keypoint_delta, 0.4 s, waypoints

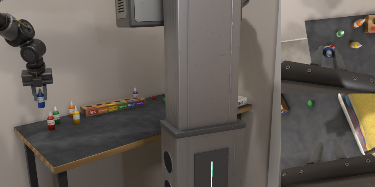R 207 297 1422, -7 98 19, 93 0 36, 30. L -418 278 1181, -10 93 36, 96 0 28, 27. Base. Camera 425, -1 23 97, 100 4 0

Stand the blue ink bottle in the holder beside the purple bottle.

R500500500 L610493612499499498507500504 B500500500
